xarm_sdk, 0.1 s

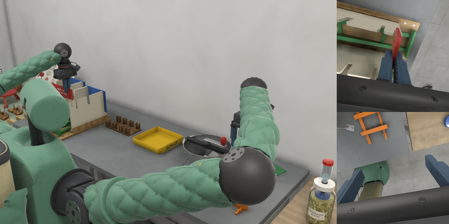R 579 -460 1118, 0 0 -100, 0 -100 0, 110. L 572 639 1071, 0 0 -100, -100 -4 0, 5. Base. Camera -449 -1043 1736, 67 63 -39, 68 -73 -1
right.set_servo_cartesian([578.7, -459.6, 1118.0, 180.0, 0.1, 0.0])
right.set_gripper_position(850)
left.set_servo_cartesian([572.1, 639.3, 1070.9, -179.9, 0.0, -87.5])
left.set_gripper_position(38)
base.move(0.0, 0.0, 0.0)

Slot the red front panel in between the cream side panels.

right.set_servo_cartesian([578.9, -459.5, 1117.9, 180.0, 0.1, 0.0])
left.set_servo_cartesian([572.6, 639.0, 1067.1, -179.9, 0.1, -87.4])
left.set_gripper_position(0)
